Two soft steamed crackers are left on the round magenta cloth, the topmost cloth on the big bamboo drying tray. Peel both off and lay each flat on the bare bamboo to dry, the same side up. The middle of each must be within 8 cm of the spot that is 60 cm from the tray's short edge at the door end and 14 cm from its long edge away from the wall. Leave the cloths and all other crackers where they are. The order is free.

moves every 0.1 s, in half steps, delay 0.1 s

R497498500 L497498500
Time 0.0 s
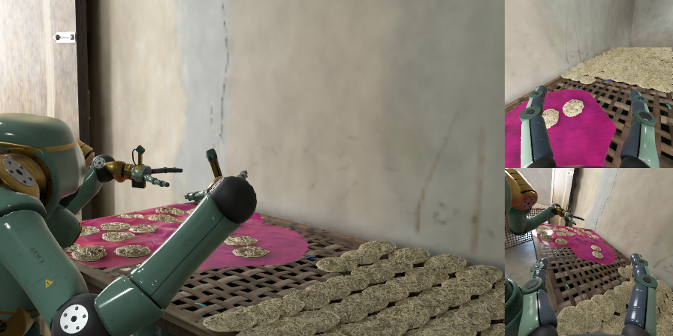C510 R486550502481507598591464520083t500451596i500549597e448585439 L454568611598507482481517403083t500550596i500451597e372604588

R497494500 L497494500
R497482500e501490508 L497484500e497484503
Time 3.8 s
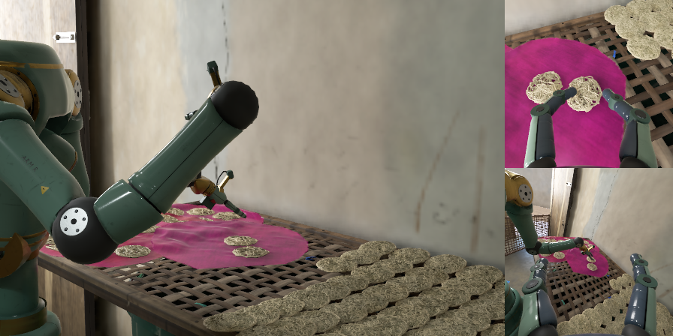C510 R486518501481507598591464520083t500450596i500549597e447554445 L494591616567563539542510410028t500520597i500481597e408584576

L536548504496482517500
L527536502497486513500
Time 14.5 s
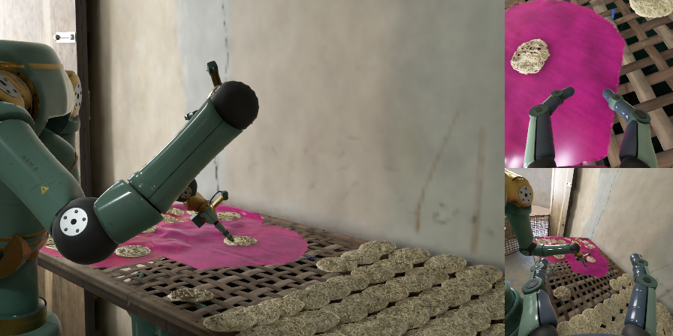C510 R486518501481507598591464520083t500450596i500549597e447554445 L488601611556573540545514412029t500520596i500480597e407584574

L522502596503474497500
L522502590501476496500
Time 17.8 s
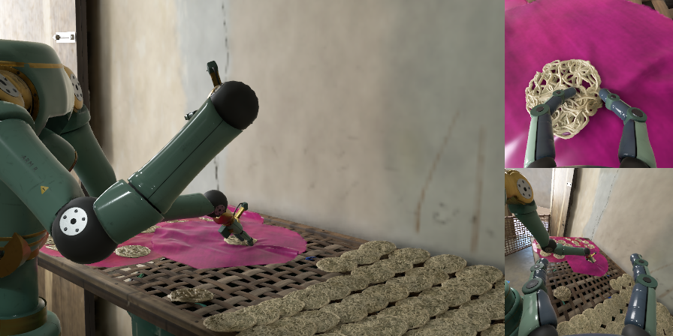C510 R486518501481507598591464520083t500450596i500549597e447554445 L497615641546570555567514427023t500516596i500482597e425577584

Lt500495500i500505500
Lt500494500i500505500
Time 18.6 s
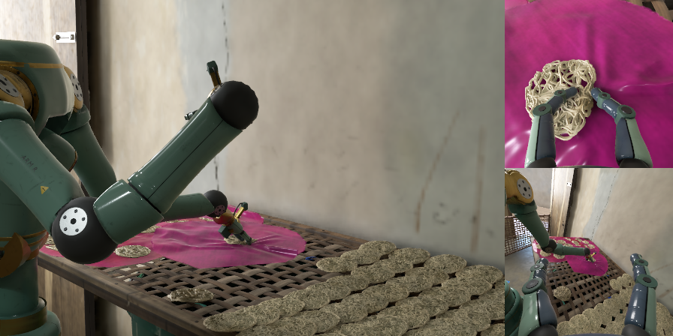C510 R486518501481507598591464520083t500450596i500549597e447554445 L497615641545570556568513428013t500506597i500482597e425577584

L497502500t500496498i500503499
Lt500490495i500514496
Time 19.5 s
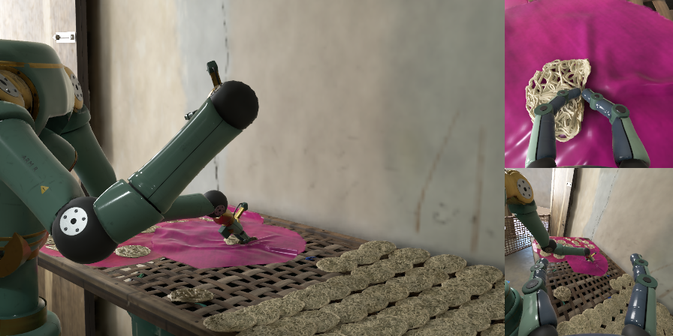C510 R486518502481507598591464520083t500450596i500549597e447554445 L497615642545570555568513428000t500498594i500487596e425577584

L500470497t500489493i500521490
L500456497t500488491i500523488
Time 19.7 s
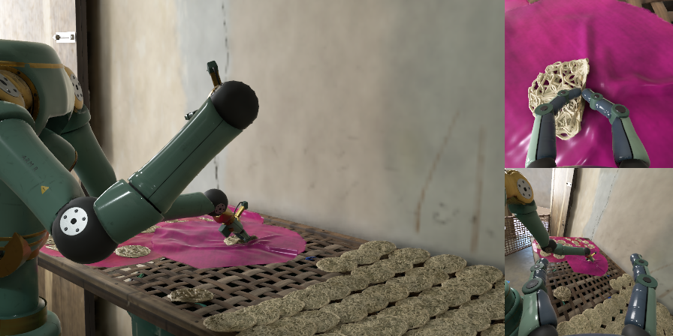C510 R486518502481507598591464520083t500450596i500549597e447554445 L497614641545570555568513428000t500498594i500487596e425577584

L500442497t500487491i500524487
L501434496t500486490i500525486
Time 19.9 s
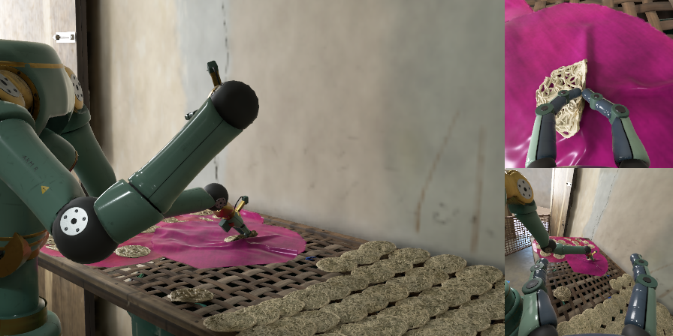C510 R486518502481507598591464520083t500450596i500549597e447554445 L497609641545570555568513428000t500498594i500488596e424577583

L501438496t500485489i500526484e504496508
L500448497t500484488i500527483
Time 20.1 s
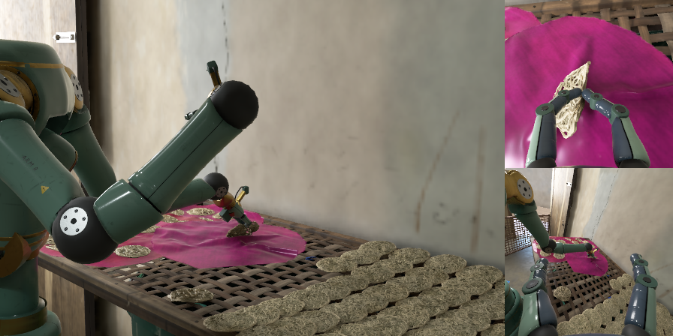C510 R486518502481507598591464520083t500450596i500549597e447554445 L498601641545570555568513428000t500498594i500488596e425577584

L498468499i500528482
Lt500483487i500529481
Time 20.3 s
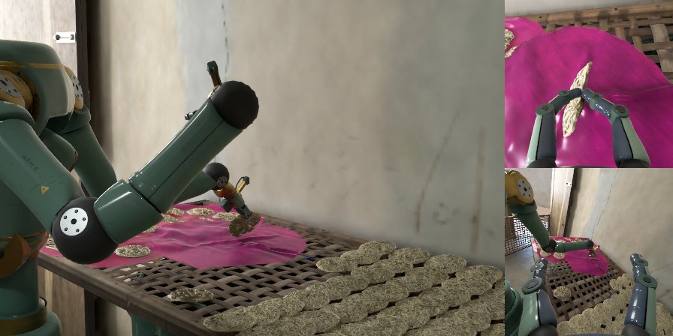C510 R486518502481507598591464520083t500450596i500549597e447554445 L498596640545570555568513428000t500498594i500488596e425577585

L498496499t500482486i500530480
Lt500481485i500531478
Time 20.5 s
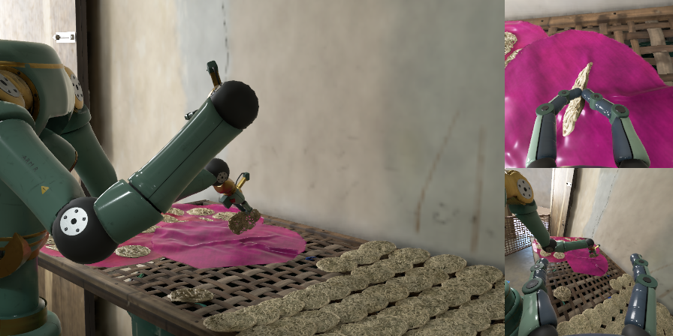C510 R486518502481507598591464520083t500450596i500549597e447554445 L498595640545570555568513428000t500498594i500488596e425577585

Lt500481484i500532477
Lt500480483i500533475
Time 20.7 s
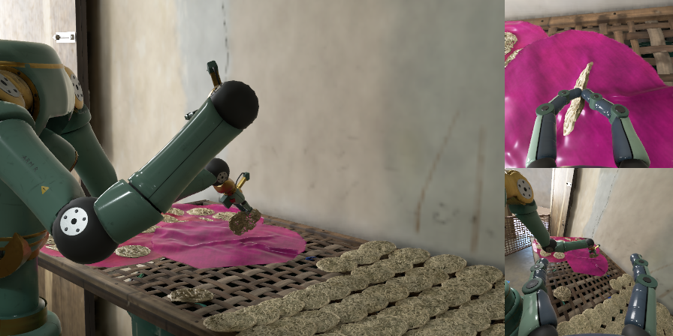C510 R486518502481507598591464520083t500450596i500549597e447554445 L498595640545570555568513428000t500498594i500488596e425577585

Lt500480482i500534474
Lt500479481i500534472
Lt500479480i500535471
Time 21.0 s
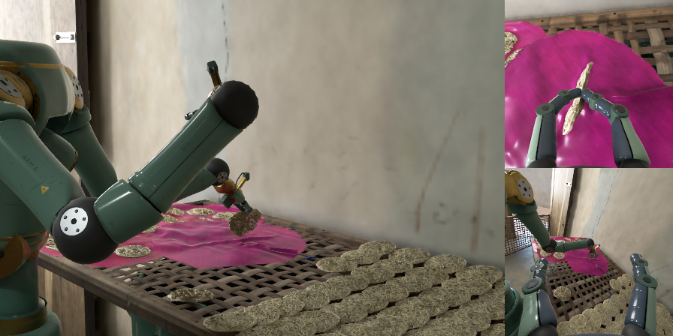C510 R486518502481507598591464520083t500450596i500549597e447554445 L498595640545570555568513428000t500497594i500488596e425577585

Lt500478479i500536469
Li500536468
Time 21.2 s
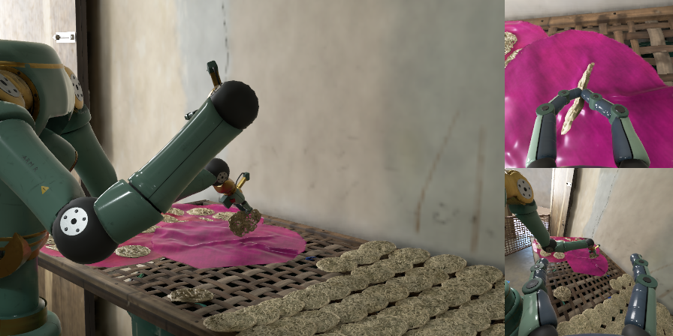C510 R486518502481507598591464520083t500450596i500549597e447554445 L498595640545570555568513428000t500497594i500488596e425577585

Lt500478478i500536467
hold
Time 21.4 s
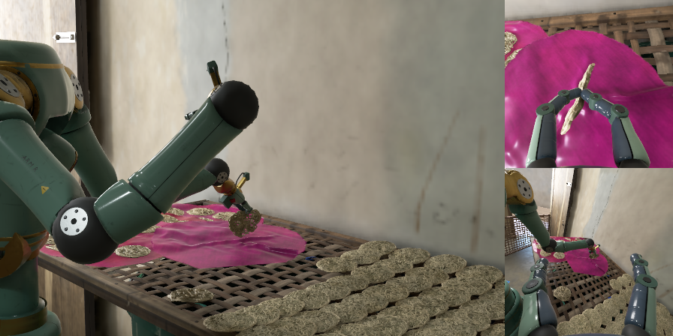C510 R486518502481507598591464520083t500450596i500549597e447554445 L498595640545570555568513428000t500497593i500488596e425577585

Lt500478479
hold
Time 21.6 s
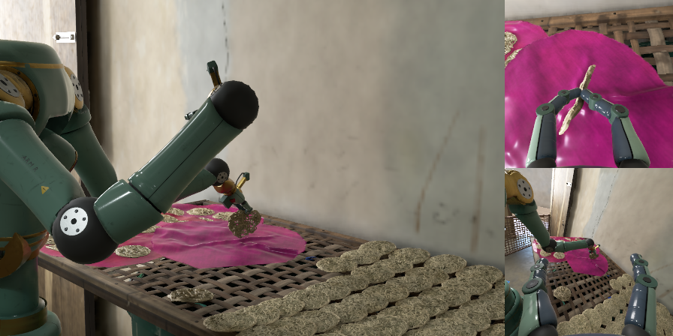C510 R486518502481507598591464520083t500450596i500549597e447554445 L498595640545570555568513428000t500497593i500488596e425577585

hold
hold
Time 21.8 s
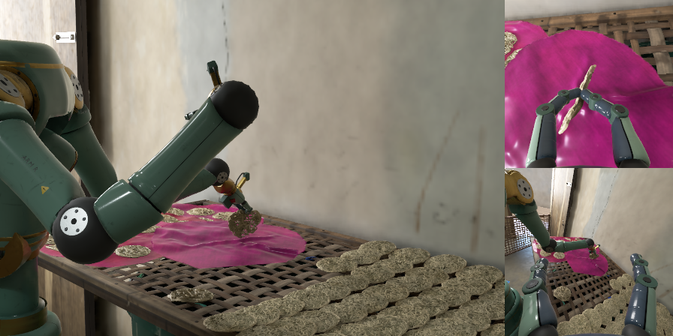C510 R486518502481507598591464520083t500450596i500549597e447554445 L498595640545570555568513428000t500497593i500488596e425577585

hold
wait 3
L491498482500506500500
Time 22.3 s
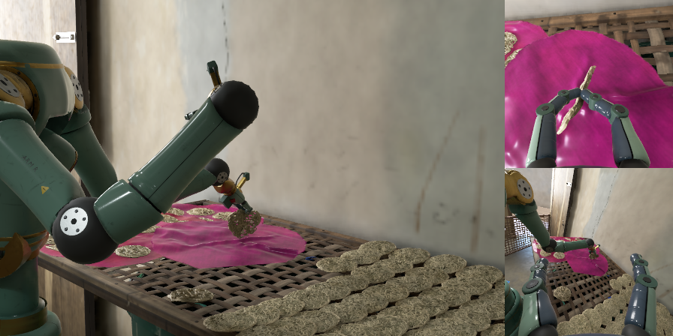C510 R486518502481507598591464520083t500450596i500549597e447554445 L498595640545570555568513428000t500497593i500488596e425577585

L484500463499512502500
L478500445499518504500
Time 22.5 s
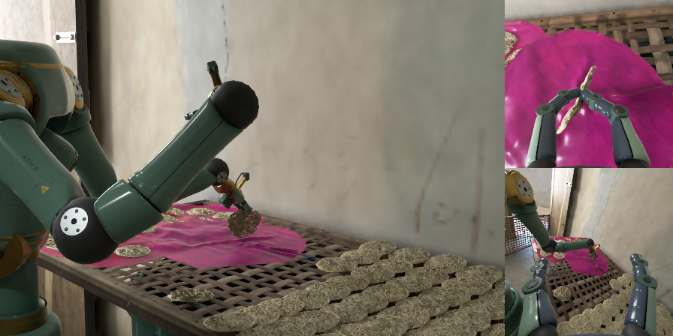C510 R486518502481507598591464520083t500450596i500549597e447554445 L497595639546570554566513427000t500497593i500488596e424577584

L471500432499522504500
L466502418497524503500
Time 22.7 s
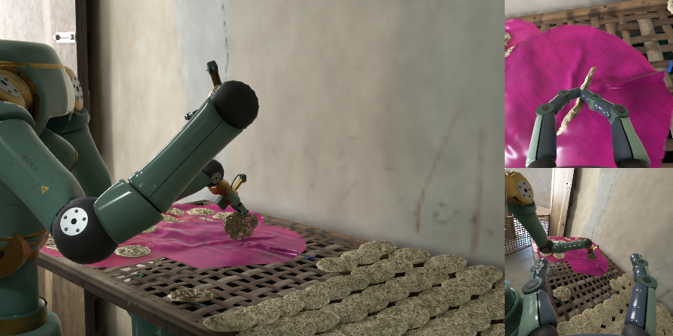C510 R486518502481507598591464520083t500450596i500549597e447554445 L495596631549571550560514421000t500497593i500488596e417581580

L463502410497528503500e442520473
L463502407499530504500e439516476
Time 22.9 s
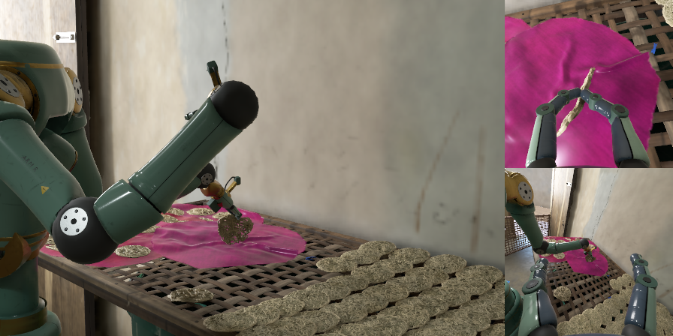C510 R486518502481507598591464520083t500450596i500549597e447554445 L492596625552572546554514417000t500497593i500488596e414582578

L461502406499530504500e442510473
L461502406496530505500e446506471
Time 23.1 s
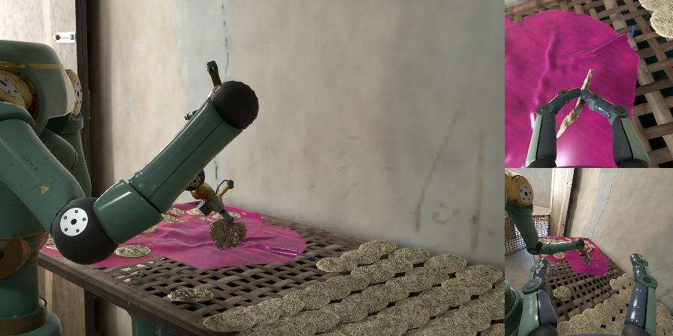C510 R486518502481507598591464520083t500450596i500549597e447554445 L487596612556573538542515410000t500497593i500488596e404584574

L463504407496530505500e450504472
L468510409497528503500e455502473
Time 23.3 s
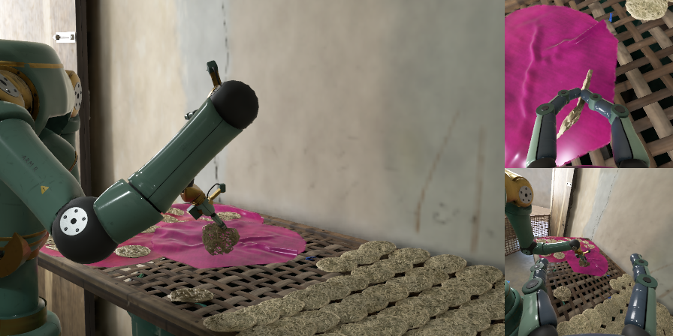C510 R486518501481507598591464520083t500450596i500549597e447554445 L484597604558574532534514407000t500497593i500488596e401584572

L474518412499524504500e462500471
R497498500 L485528420499516502500e475500464
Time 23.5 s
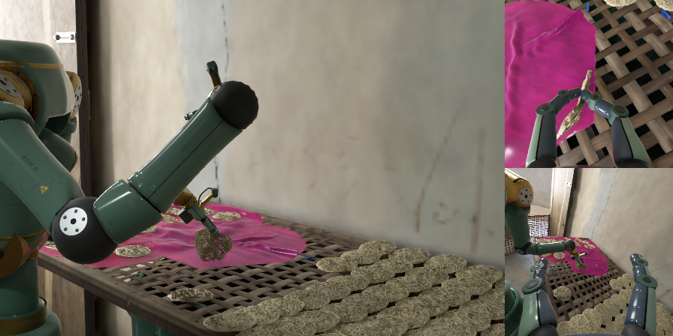C510 R486518501481507598591464520083t500450596i500549597e447554445 L480598594560576525523514404000t500497593i500488596e396585569

L498536431499506502500e487502459
L504540441
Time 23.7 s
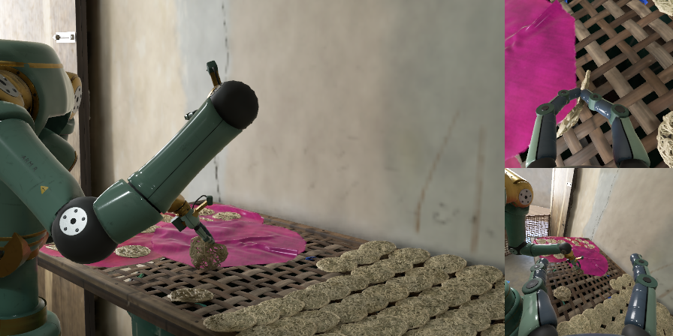C510 R486518501481507598591464520083t500450596i500549597e447554445 L478601585561576521517514402000t500497593i500488596e392585566

L507538451
L506536461
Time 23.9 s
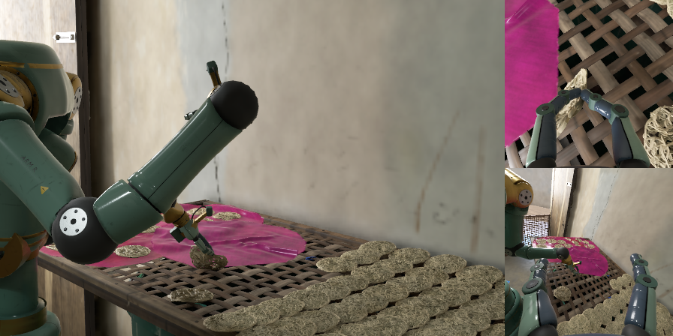C510 R486518501481507598591464520083t500450596i500549597e447554445 L479605578561577521516514402000t500497593i500488596e391585561

L504532470
L502526478
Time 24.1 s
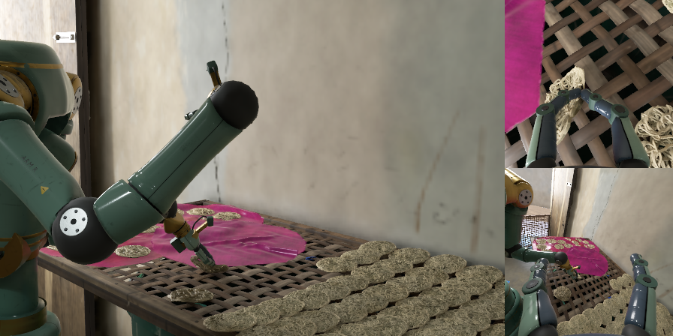C510 R486518501481507598591464520083t500450596i500549597e447554445 L480609573561577521516514402000t500497593i500488596e391585558

L501522486
L499512492
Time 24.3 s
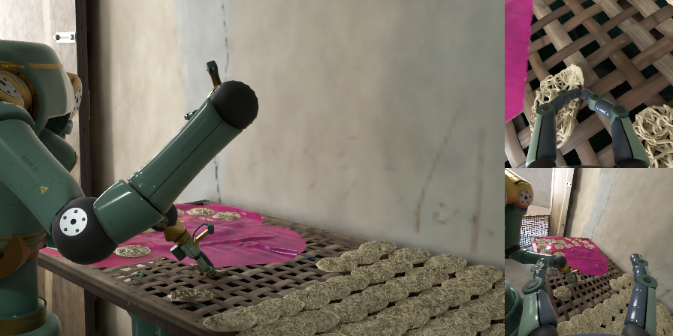C510 R486518501481507598591464520083t500450596i500549597e447554445 L480613570561577521516514402000t500497593i500488596e391585555

hold
hold
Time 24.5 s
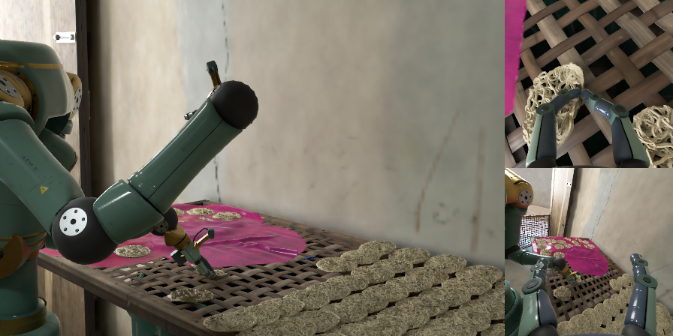C510 R486518501481507598591464520083t500450596i500549597e447554445 L480614570561577521516514402000t500497593i500488596e391584555

hold
Lt500482483i500534472
L498500499t500498497i500519490
L500498497t500522503i500494500
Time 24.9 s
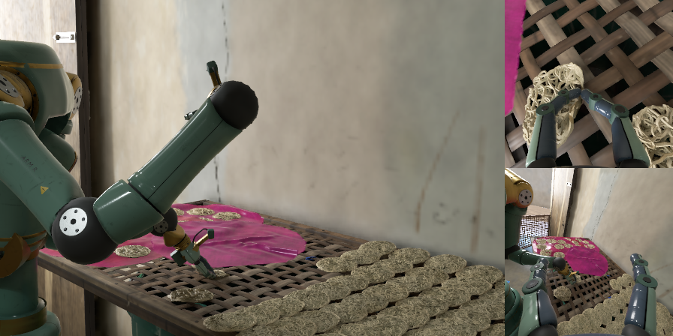C510 R486518501481507598591464520083t500450596i500549597e447554445 L480614570561577521516514402000t500497593i500488596e391584555

L501496496t500530503i500484501
L498488496t500531501i500479501
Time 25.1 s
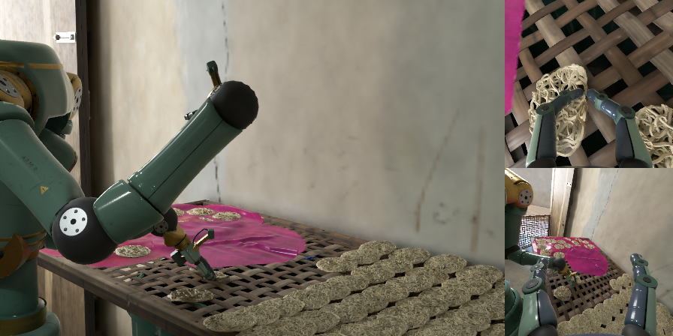C510 R486518501481507598591464520083t500450596i500549597e447554445 L481614569560577521516514402019t500515596i500485596e392584554

L497478495t500517500i500486501
L496464492t500505500
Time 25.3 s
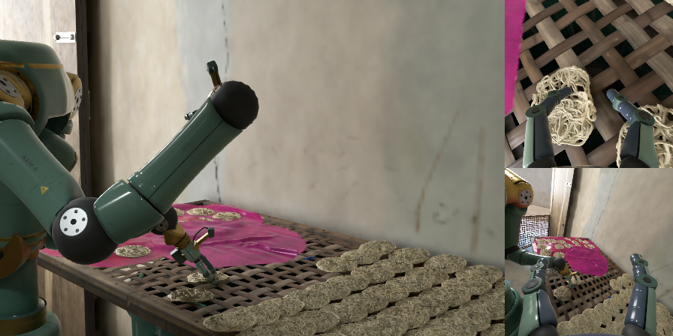C510 R486518501481507598591464520083t500450596i500549597e447554445 L480612568561577521516514402047t500530596i500472597e391584554

L498448490i500499500
L496432489t500498500e512502502
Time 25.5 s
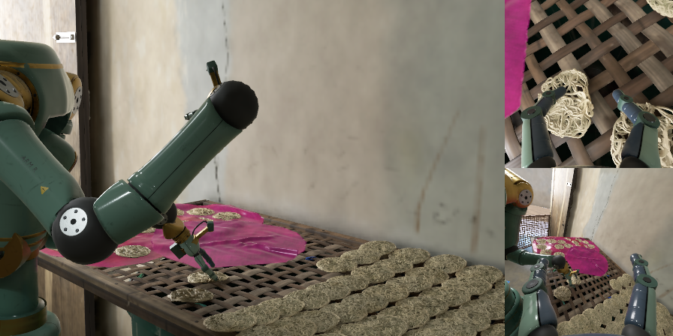C510 R486518501481507598591464520083t500450596i500549597e447554445 L480608567561577521516514402049t500531596i500471597e392584553

L494422485e517504517
L494422485t500499500e524504512
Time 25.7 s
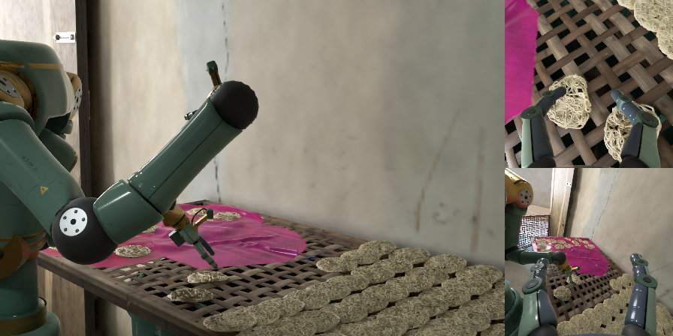C510 R486518501481507598591464520083t500450596i500549597e447554445 L480598565561577521516514402047t500529596i500471597e394585554

L494426485e529502496
L495438488
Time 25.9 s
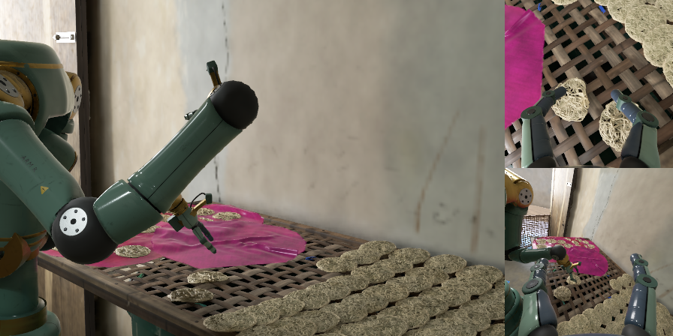C510 R486518501481507598591464520083t500450596i500549597e447554445 L480592564561577521516514402047t500529596i500471597e395585554

L496454492
L498474496
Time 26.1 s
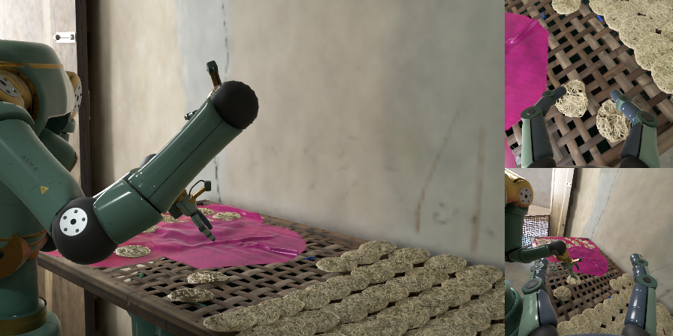C510 R486518501481507598591464520083t500450596i500549597e447554445 L479585562561577521516514402047t500529596i500471597e399585552

hold
hold
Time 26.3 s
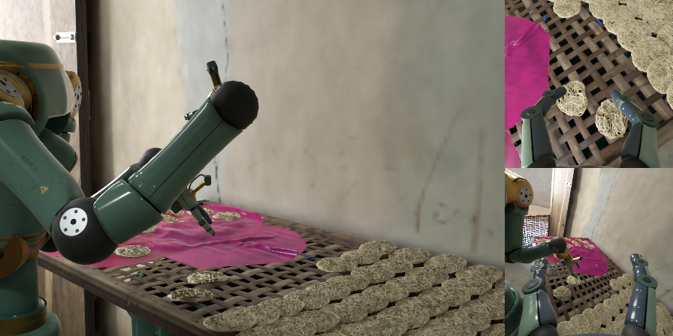C510 R486518501481507598591464520083t500450596i500549597e447554445 L479584562561577521516514402047t500529596i500471597e400585552

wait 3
L497500503
hold
hold
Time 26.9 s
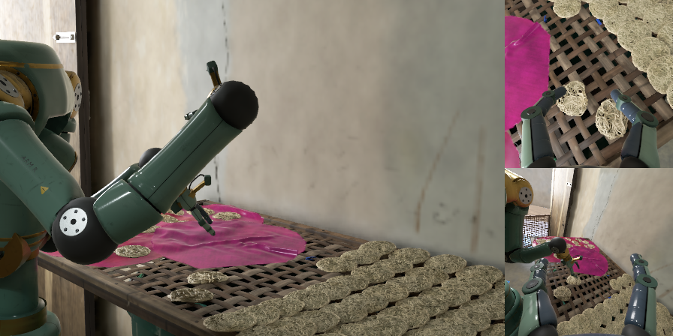C510 R486518501481507598591464520083t500450596i500549597e447554445 L479584562561577521516514402047t500529596i500471597e400585552

L499498502
hold
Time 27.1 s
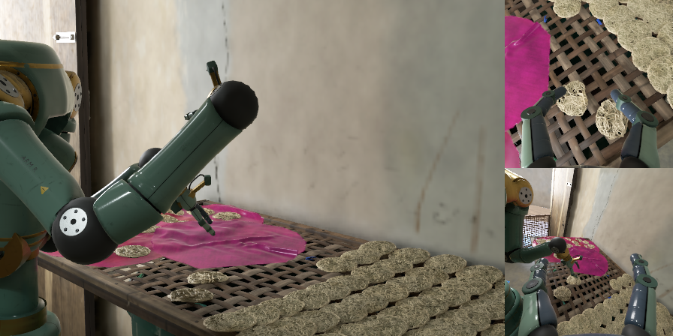C510 R486518501481507598591464520083t500450596i500549597e447554445 L479584562561577521516514402047t500529596i500471597e400585552

hold
hold
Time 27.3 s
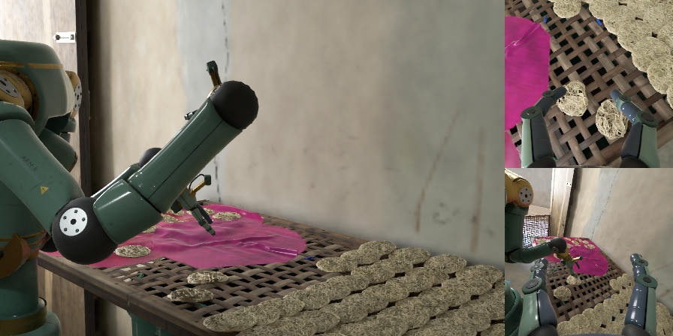C510 R486518501481507598591464520083t500450596i500549597e447554445 L479584562561577521516514402047t500529596i500471597e400585552

hold
hold
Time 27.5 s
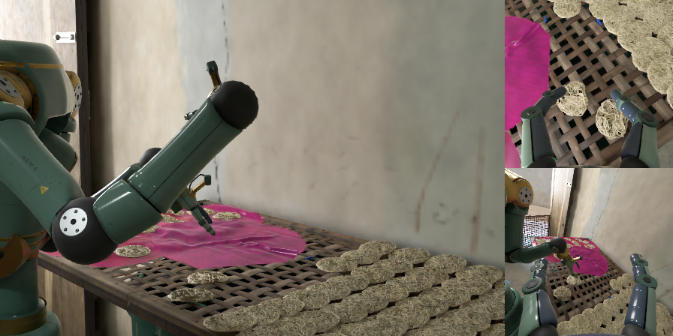C510 R486518501481507598591464520083t500450596i500549597e447554445 L479584562561577521516514402047t500529596i500471597e400585552

done
